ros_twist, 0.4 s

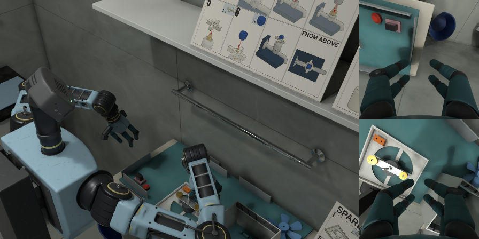R 426 -240 127, 19 -2 -98, 52 -85 12, 19, tips 18 -17 131, 19 18 131, -19 17 131, -19 -17 131. L 428 190 144, 33 -2 -94, -18 98 -9, 40, tips 18 28 131, 19 -28 131, -19 -28 131, -19 28 131. Camera -334 -983 1264, 53 60 -60, 72 -69 -5

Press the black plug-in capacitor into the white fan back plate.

right_twist: {linear: {x: 0.038, y: -0.111, z: 0.083}, angular: {x: -0.02, y: -0.22, z: -0.23}}
right_gripper: {position: 0.019}
right_thumb: {thumb_x: 0.000, thumb_y: 0.000, thumb_z: 0.000}
right_index: {index_x: 0.000, index_y: 0.000, index_z: 0.000}
right_middle: {middle_x: 0.000, middle_y: 0.000, middle_z: 0.000}
right_ring: {ring_x: 0.000, ring_y: 0.000, ring_z: 0.000}
left_twist: {linear: {x: -0.037, y: -0.165, z: -0.101}, angular: {x: 0.15, y: 0.11, z: -0.30}}
left_gripper: {position: 0.039}
left_thumb: {thumb_x: 0.000, thumb_y: 0.000, thumb_z: 0.000}
left_index: {index_x: 0.000, index_y: 0.000, index_z: 0.000}
left_middle: {middle_x: 0.000, middle_y: 0.000, middle_z: 0.000}
left_ring: {ring_x: 0.000, ring_y: 0.000, ring_z: 0.000}
